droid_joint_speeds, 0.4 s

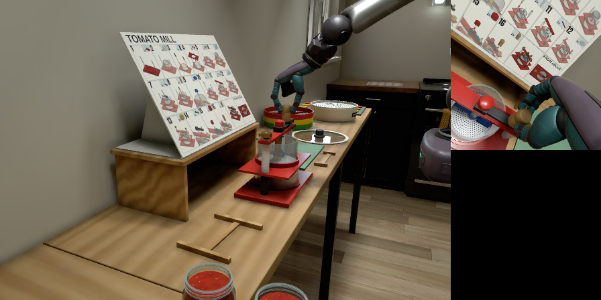R joints 17 10 39 113 -41 28 50, 505 130 217, 1 0 -100, 100 1 1, 18, tips 15 30 124, 24 64 125, 6 63 125, -10 43 56, -22 42 51. Torso joints 707. Base. Camera 195 1102 395, 44 -85 -29, -89 -46 0

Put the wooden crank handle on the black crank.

[-0.03, 0.03, -0.03, 0.01, -0.07, -0.02, 0.07, 0.97, 0.000, 0.000, 0.000, 0.000, 0.000, 0.000, 0.000, 0.000, 0.000, 0.000, 0.000, 0.000, 0.000, 0.000, 0.000, 0.000, 0.000, 0.000, 0.000]
